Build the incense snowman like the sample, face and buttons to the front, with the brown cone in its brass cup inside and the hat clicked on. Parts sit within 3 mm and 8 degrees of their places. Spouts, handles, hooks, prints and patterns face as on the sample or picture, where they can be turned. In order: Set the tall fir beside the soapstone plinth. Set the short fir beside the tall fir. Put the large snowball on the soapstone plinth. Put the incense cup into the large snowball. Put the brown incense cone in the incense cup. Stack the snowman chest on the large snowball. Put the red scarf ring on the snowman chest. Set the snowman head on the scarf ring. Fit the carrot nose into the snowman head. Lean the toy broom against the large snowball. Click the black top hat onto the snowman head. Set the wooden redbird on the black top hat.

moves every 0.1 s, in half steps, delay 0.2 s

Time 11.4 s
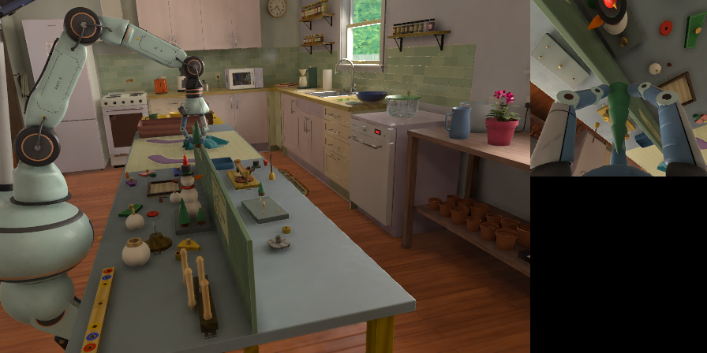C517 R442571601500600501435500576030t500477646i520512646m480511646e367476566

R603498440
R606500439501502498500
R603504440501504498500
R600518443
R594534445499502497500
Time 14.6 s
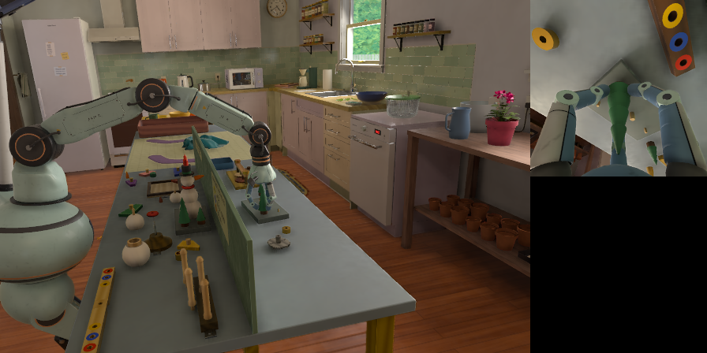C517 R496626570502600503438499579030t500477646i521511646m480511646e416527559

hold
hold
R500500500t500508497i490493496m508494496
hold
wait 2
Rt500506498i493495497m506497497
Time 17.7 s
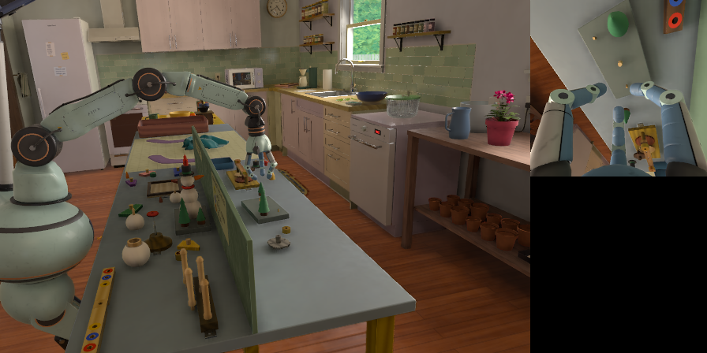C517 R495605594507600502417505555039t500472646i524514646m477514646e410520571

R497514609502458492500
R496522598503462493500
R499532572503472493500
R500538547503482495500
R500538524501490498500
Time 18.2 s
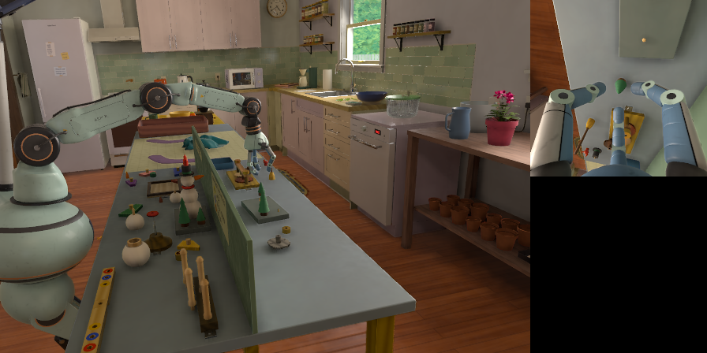C517 R494610628514599507402513513043t500470647i525514646m475515646e409533584

R500530509
R502514501
hold
hold
R500502500
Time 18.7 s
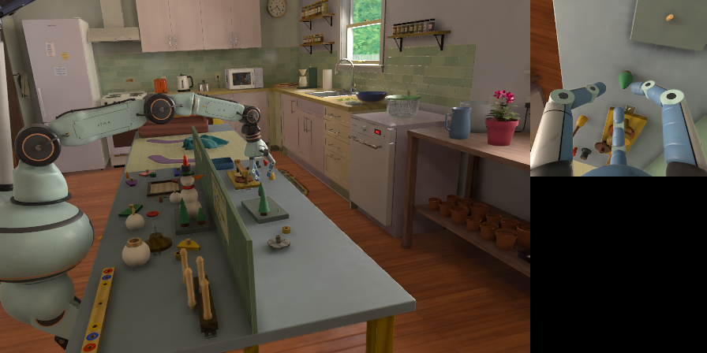C517 R494618635515598508401515504043t500470647i525514646m475515646e409541588

R498512499
R497524496
R497536496
R498546499
R500550500
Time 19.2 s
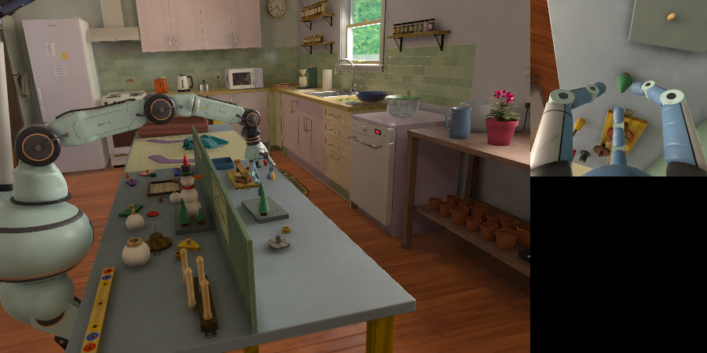C517 R493620634515598509401515504043t500470647i525514646m475515646e409541588

R500550500
R500540500
R500528500
R500512500
hold
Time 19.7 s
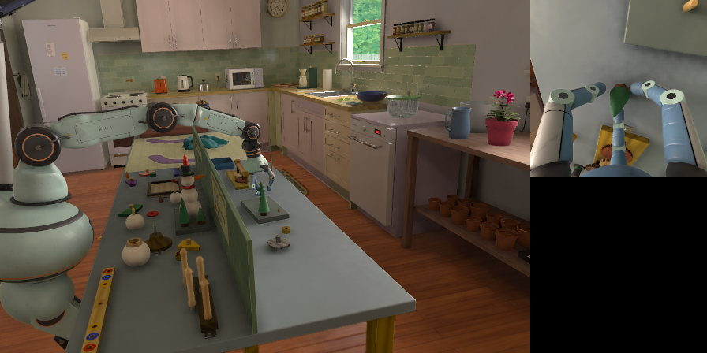C517 R493633634515599509401515505043t500470647i525514646m475515646e410548588

hold
hold
Rt500512500i490495500m510494500
hold
Rt500512500i490494500m510494500
Rt500502499i497498499m503498499
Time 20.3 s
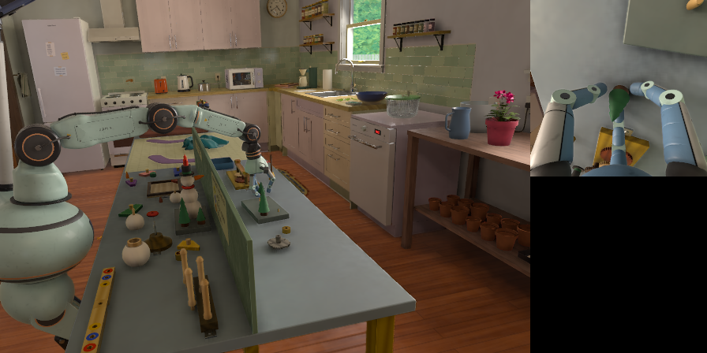C517 R493634634515598509401515505034t500476647i522513647m478513647e410549588

Rt500508495i490494494m510494494
Rt500514492i483490489m518489489
Rt500517492i480489488m520488488
Rt500511495i488492494m511493494
hold
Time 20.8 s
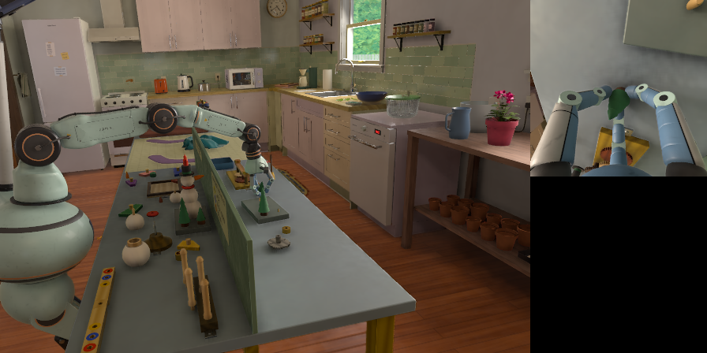C517 R493634634515598509401515505022t500481646i516510645m484509645e410549588

Ri489492494
hold
hold
R492498498498506499500
R484498497496514498500
R474496494495520497500
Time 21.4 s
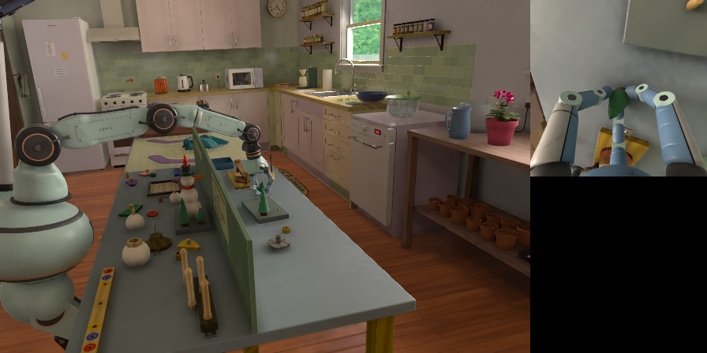C517 R493635634515598508401515505022t500481646i516510645m484509645e410549588

R469498490493524497500
R471498491492522498500
R477502493492520498500t500511495i488490493m512493494
R478502494492520498500t500510496i489490494m511493495
R478504494494518499500
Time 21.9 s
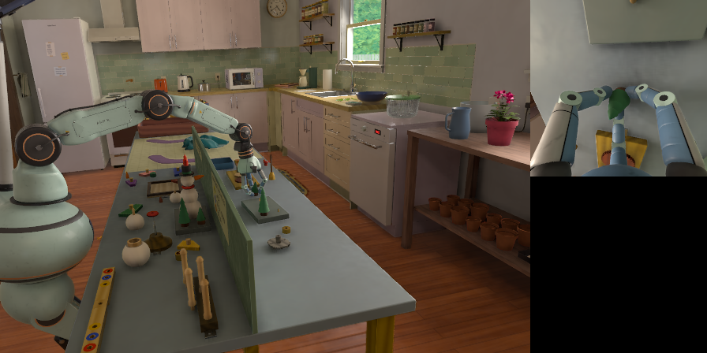C517 R487634632518598501404518521022t500481646i516510645m484509645e407538590

R483504494495514497500t500510495m510493495
R486504496496512498500
R492502498
Rt500508496i491494495m507495496
Rt500503499i497498499m503498499
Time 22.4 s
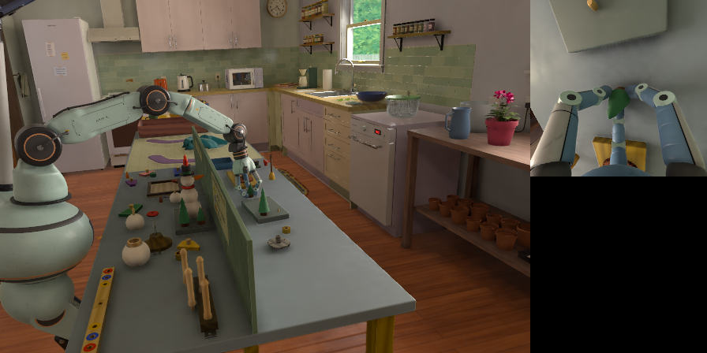C517 R482635630519598493409521536022t500481646i517509645m484509645e404534593

Rt500499500i501501500m499501500
Rt500497500i503501500m497502500
Rt500495500i504502500m496503500
Rt500491500i508504500m492504500
Rt500493501m493504501
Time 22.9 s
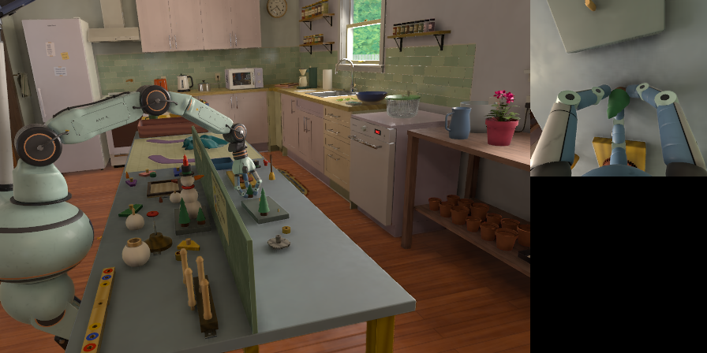C517 R482635630519598492409521535027t500478646i519510646m482511645e404534593

Ri504503501
hold
Rm498501501
Rm498501501
Ri501501501
Rm498501501
hold
R500502500502500505500i501502500m498501501
R500500500505500513500
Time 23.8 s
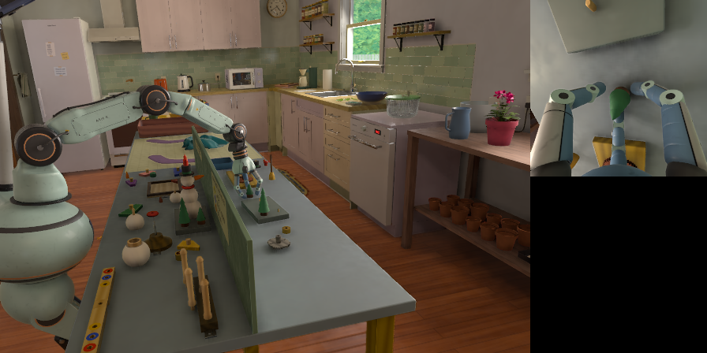C517 R482635630519598492409521535042t500470647i525514647m475514646e404534593

R500500500507500519500i501502500m498502501
R502498501509500522500i501500500
R502498501509500519500i500499500m500500499
R500498500507500512500m501499499
R500498500504500506500
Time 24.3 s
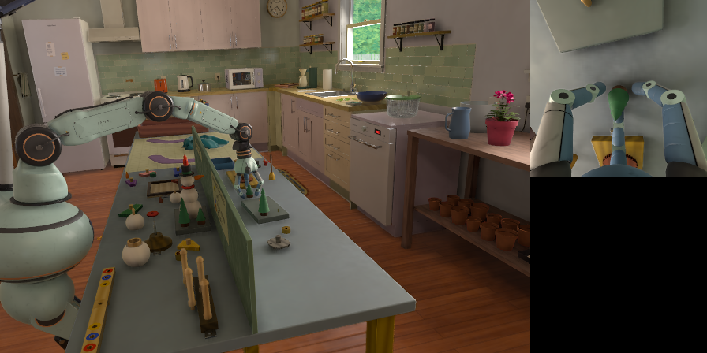C517 R481635630506600497407507536045t500470647i526516647m473515647e407540590

hold
hold
hold
R503502499
R503504499
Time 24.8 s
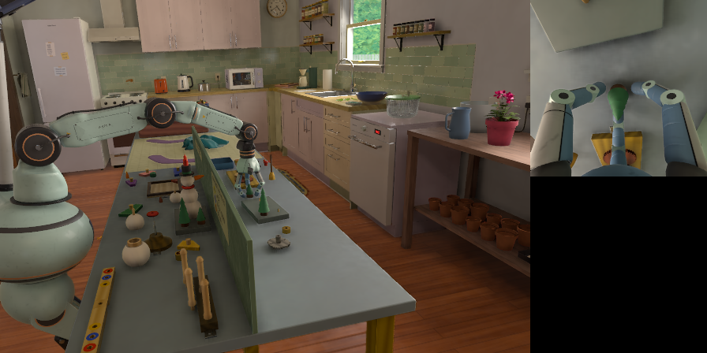C517 R481634630500600500407500536044t500470647i526515647m474515646e409544589

R503504499
hold
R500500500
Rt500507500i495497500m505497500
Rt500513500i489494500m510494500
Rt500513500i489494500m510494500
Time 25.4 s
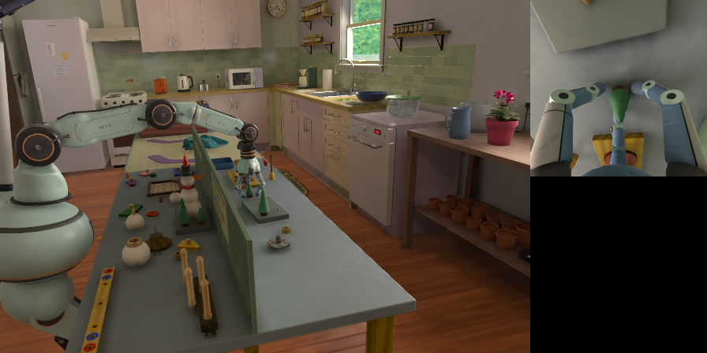C517 R482635630500600500407500536044t500470647i526515647m474515646e409546589

Rt500506500i495497500m509495500
Rt500502499i498499499m501499499
Rt500507496i491495495m509495495
Rt500514493i483490490m516491490
Rt500517491i479487487m520488488
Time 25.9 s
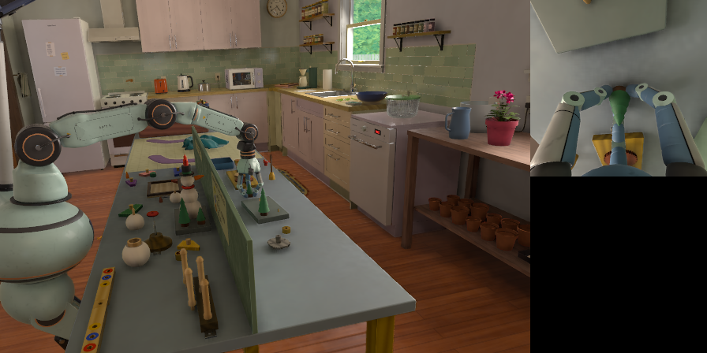C517 R481635630500600500407500536025t500481647i518510647m482510648e409545589

Rm519489489
hold
hold
R500488500
R500474500m519490489
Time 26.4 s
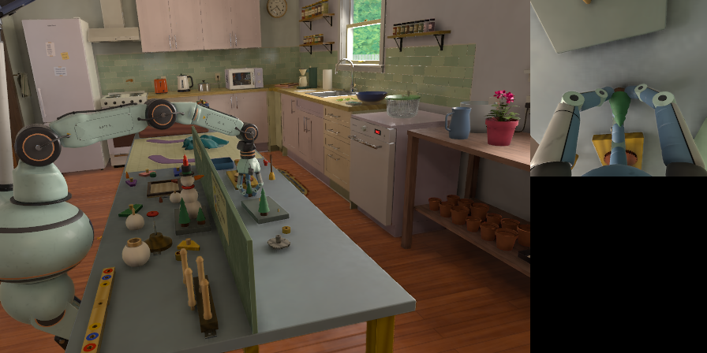C517 R481635630500600500407500536019t500484645i516509646m484509645e409545589

R500456500
R500444500
R500440500
R500442500
R500458500
